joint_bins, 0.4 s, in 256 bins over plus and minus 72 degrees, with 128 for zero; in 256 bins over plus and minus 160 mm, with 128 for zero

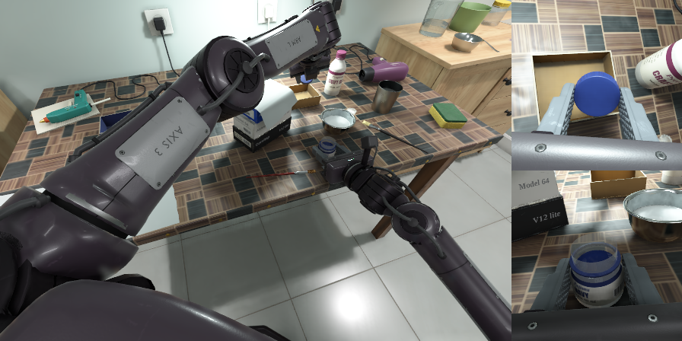R joints 39 26 -55 96 -13 -22 -131, 626 76 26, 69 67 -28, 70 -72 0, 49. L joints 102 0 -142 21 -46 25 -11, 838 216 99, 61 13 -78, 50 -83 26, 43. Torso joints 515. Camera 126 35 473, 58 30 -76, 45 -89 0

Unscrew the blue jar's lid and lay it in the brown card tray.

128 128 128 128 128 128 128 91 119 125 123 117 135 130 117 75 128
